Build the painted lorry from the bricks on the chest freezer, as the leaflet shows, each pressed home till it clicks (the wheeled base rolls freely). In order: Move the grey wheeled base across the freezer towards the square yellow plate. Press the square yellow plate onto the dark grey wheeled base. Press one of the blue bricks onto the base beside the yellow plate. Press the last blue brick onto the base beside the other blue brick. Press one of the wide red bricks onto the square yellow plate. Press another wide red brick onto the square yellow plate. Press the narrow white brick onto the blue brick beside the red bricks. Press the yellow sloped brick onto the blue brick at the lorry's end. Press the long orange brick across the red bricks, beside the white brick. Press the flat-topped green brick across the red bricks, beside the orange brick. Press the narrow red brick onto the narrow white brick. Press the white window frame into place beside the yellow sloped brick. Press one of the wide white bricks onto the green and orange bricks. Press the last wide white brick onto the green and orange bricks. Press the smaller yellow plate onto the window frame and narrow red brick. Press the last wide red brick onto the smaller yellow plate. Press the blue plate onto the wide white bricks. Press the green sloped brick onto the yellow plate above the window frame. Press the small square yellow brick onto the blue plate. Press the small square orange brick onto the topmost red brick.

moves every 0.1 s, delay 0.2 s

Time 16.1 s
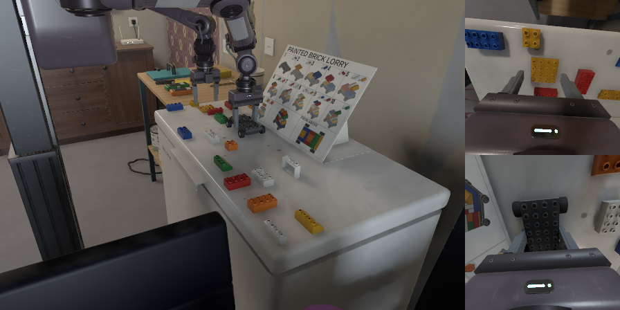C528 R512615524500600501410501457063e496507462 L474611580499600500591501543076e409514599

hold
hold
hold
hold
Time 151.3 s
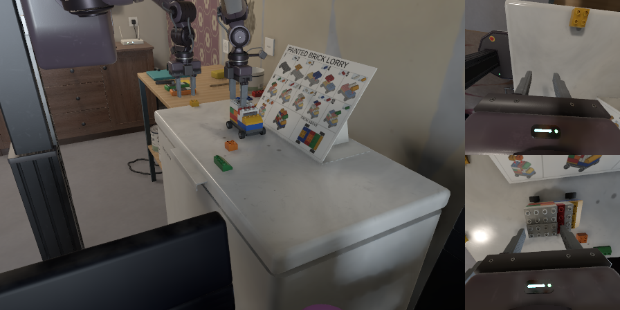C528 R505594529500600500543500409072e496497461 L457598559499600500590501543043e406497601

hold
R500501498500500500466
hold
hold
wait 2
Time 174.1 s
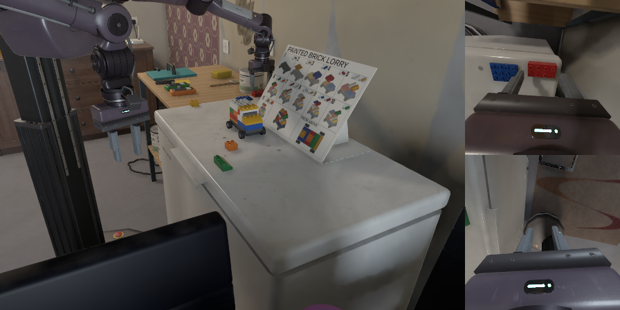C528 R439592423500600500425500434038e389496375 L534611627499600500590500543075e470516591

L497511498
L498508497500500500476
L498506497
hold
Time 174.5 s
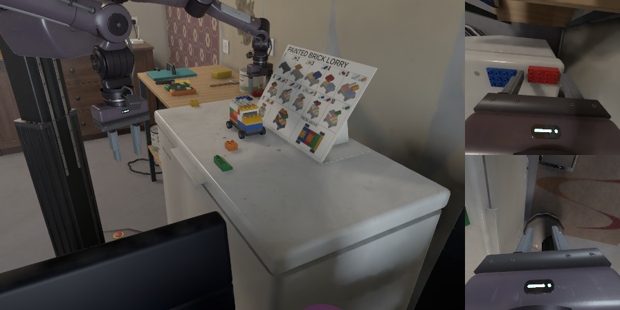C528 R439592423500600500425500434038e389496375 L532616627500600500590500543075e469518591

L499501498
hold
hold
hold
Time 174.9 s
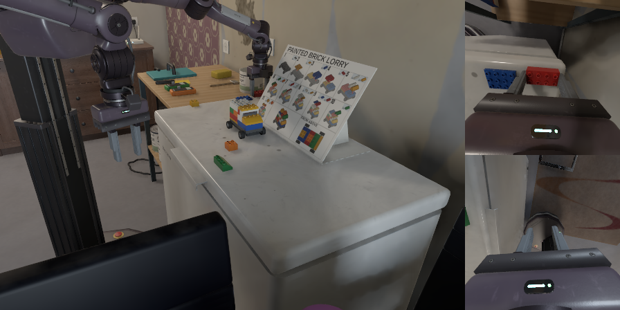C528 R439592423500600500425500434038e389496375 L532618627500600500590500543062e470520590

hold
L498497498
L498491497
L495481491500499500500
L491473482
L486471470
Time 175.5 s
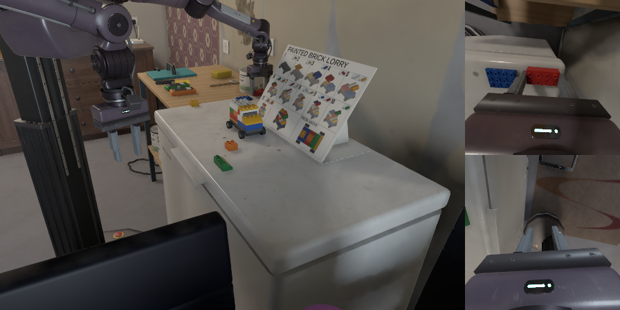C528 R439592423500600500425500434038e389496375 L533616627500600500590500543062e469518592

L481476459500501501500
L479479446
L477482436
L477483431
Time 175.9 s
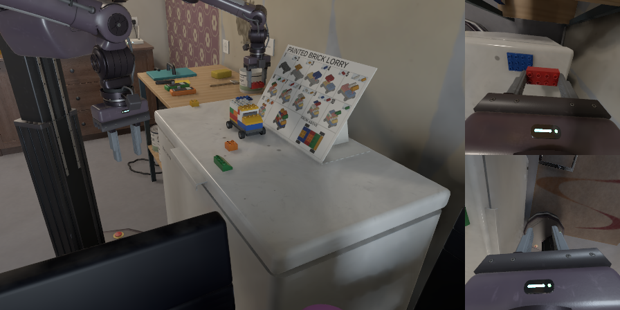C528 R439592423500600500425500434038e389496375 L527604616501600500590499544062e459506606

L478484431
L481484432
L484483433
L488484435500501501500e511489489
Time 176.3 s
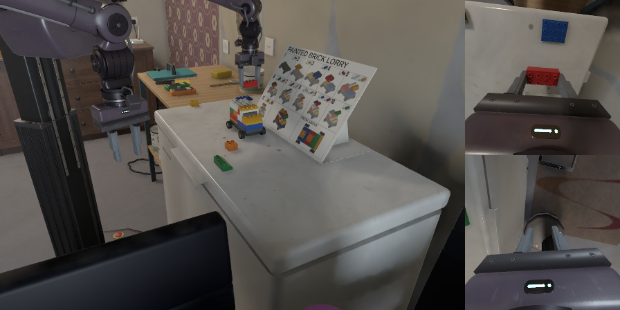C528 R439592423500600500425500434038e389496375 L519596592501600501590499543062e454503611

L491487436e516483483
L494491438e518481478
L496496440e518485475
L499500443
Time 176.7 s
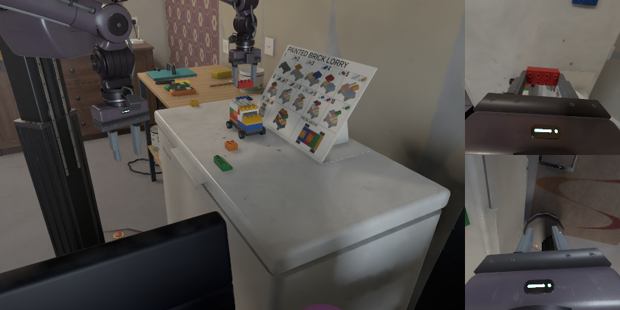C528 R439592423500600500425500434038e389496375 L512589563501600501590499543062e462499604

L502503445
L504507453e513495474
L505510462499501500500e509494478
L504509475
